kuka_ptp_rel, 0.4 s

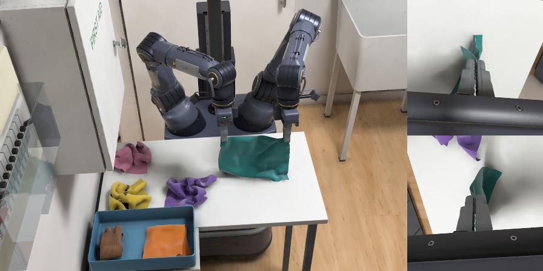R joints -30 31 15 67 -29 90 -48, 471 0 1062, 16 0 -99, -99 -3 -16, 2. L joints -6 13 12 84 -25 82 -67, 465 205 1038, 15 0 -99, 99 6 15, 2. Torso joints 396. Base. Camera 1709 -53 2169, -75 -1 -66, 3 100 -5

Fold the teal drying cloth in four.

R: PTP_REL {A1 -1.41, A2 5.83, A3 -1.21, A4 -13.78, A5 -2.80, A6 4.30, A7 -2.74}
R: GRIP(0.0)
L: PTP_REL {A1 -0.26, A2 5.49, A3 0.07, A4 -11.70, A5 -1.91, A6 2.61, A7 -4.94}
L: GRIP(0.0)
